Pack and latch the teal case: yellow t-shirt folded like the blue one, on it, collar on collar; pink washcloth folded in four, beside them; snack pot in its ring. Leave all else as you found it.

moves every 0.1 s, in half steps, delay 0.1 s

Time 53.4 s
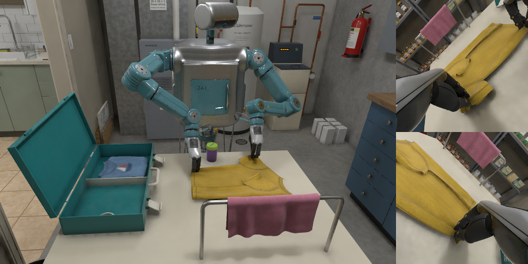C527 R501669487500600505508505400000t514539625i522550626m504550625e440577513 L567664509499600505491495600000t514461625i521449626m506450625e623630575

R501492491506500502500 L501474477506500502500e498488467
R501492491507500500500 L502474472506500502500
R501492488507500500500 L504476469507500500500
R499492487506500502500e497498501 L504478466507500500500
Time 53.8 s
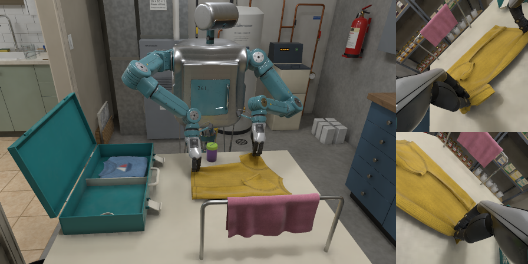C527 R501667485499599510508510401000t514539625i522550626m504550625e440574513 L567658503499599510491490599000t514461625i521449626m506450625e621627567

R500494486506500502500e494506501 L503480461506500502500
R502494487507500500500e497506501 L502482458504500501500
R500494486507500500500 L503486456506500499500
R501496484 L504490455507500500500
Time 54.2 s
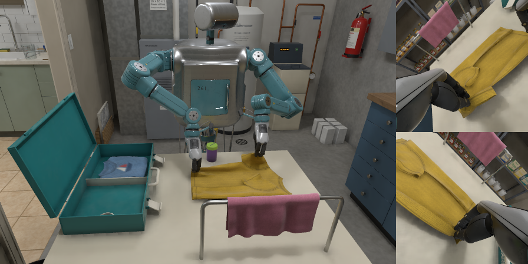C527 R501666483499599515508515401000t514539625i522550626m504550625e439575513 L568655496499599514492486599000t514461625i521449626m506450625e619626561

R501498484504500501500 L506492453506500502500
R501500484507500500500 L504496452506500502500
R501500484507500500500 L503500453507500500500
R501500484507500500500 L504504455506500499500
